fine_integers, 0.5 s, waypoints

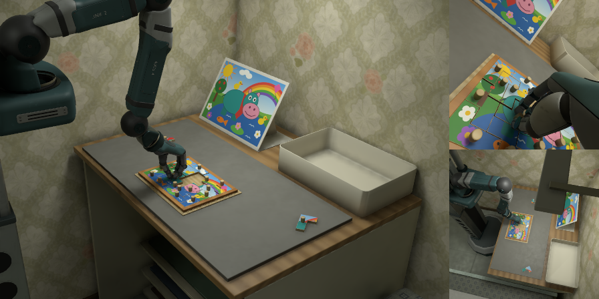R 437 27 41, 3 5 -100, 100 -5 3, 1, tips 15 39 125, 21 59 126, 4 51 125. Camera -152 -1271 850, 46 77 -45, 86 -50 2
43661,2664,4109,-22571,-21562,-888,148,1535,3867,12455,2137,5926,12561,374,5104,12516

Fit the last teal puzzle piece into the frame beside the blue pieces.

43600,2728,4082,-22586,-21719,-1135,0,1564,3986,12478,2084,5871,12613,380,5067,12502
